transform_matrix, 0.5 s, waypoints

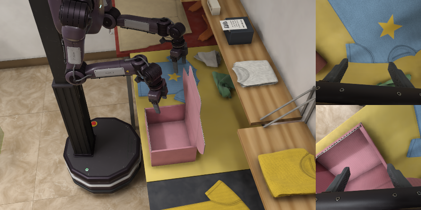R 397 -267 182, 18 2 -98, 34 94 8, 80. L 500 27 151, 10 -16 -98, 47 88 -9, 87. Base. Camera 387 -1343 1397, 0 66 -75, 100 0 -1
right matrix: -0.923 0.340 0.180 0.397 0.349 0.937 0.020 -0.267 -0.162 0.081 -0.983 0.182; gripper: 0.080
left matrix: -0.875 0.475 0.098 0.500 0.458 0.875 -0.156 0.027 -0.160 -0.092 -0.983 0.151; gripper: 0.087
base: 0.000 0.000 0.000

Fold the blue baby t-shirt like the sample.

right matrix: -0.861 0.475 0.182 0.385 0.487 0.873 0.026 -0.226 -0.147 0.112 -0.983 0.182; gripper: 0.070
left matrix: -0.797 0.593 0.115 0.502 0.565 0.799 -0.204 0.020 -0.213 -0.098 -0.972 0.149; gripper: 0.078
